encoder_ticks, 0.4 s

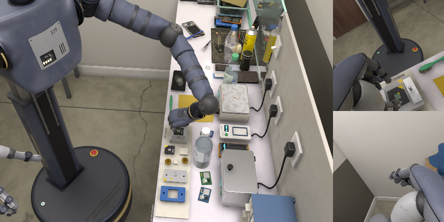R joints 59 105 -44 144 47 -63 140, 460 -372 500, 76 36 -54, 45 -89 3, 96, tips 15 -12 123, 21 106 124, 4 106 125, -13 107 122, -28 104 102. L joints 60 32 -83 63 96 -100 -115, 459 243 80, -10 22 -97, 87 48 2, 19, tips 15 -23 124, 15 -71 125, 7 -43 74, -10 -40 66, -22 -39 60. Torso joints 777. Base. Camera 896 -499 1097, -38 56 -74, 83 56 1
2720,3241,1546,3683,2578,1335,3642,96,15,-12,123,21,106,124,4,106,125,-13,107,122,-28,104,102,2730,2410,1109,2768,3146,916,735,19,15,-23,124,15,-71,125,7,-43,74,-10,-40,66,-22,-39,60,777,0,0,2048

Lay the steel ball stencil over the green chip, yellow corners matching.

2720,3242,1546,3684,2578,1335,3642,96,15,-12,123,21,106,124,4,106,125,-13,107,122,-28,104,102,2726,2421,1120,2804,3134,957,804,26,16,-18,124,15,-76,125,7,-43,74,-10,-40,66,-21,-39,59,777,0,0,2048
